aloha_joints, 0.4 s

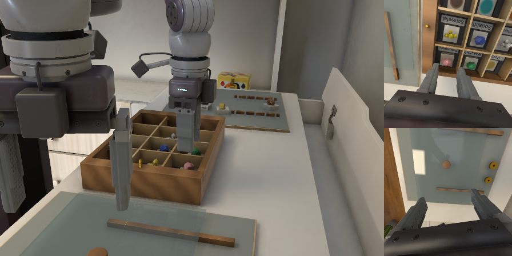R joints 46 46 17 96 0 21 28, 341 -481 171, 0 0 -100, 96 27 0, 94. L joints -46 55 44 44 0 37 45, 389 -157 100, 1 0 -100, 2 100 0, 40. Torso joints 821. Base. Camera 519 -747 361, -19 91 -37, 98 22 2
[-0.811, 0.953, 0.769, 0.770, -0.006, 0.638, 0.794, 0.42, 0.804, 0.806, 0.290, 1.676, 0.007, 0.366, 0.487, 1.00, 0.821, 0.000, 0.000, 0.000]

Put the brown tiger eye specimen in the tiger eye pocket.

[-0.649, 0.780, 0.891, 0.911, -0.005, 0.556, 0.255, 0.55, 0.803, 0.805, 0.290, 1.676, 0.006, 0.365, 0.488, 1.00, 0.821, 0.000, 0.000, 0.000]
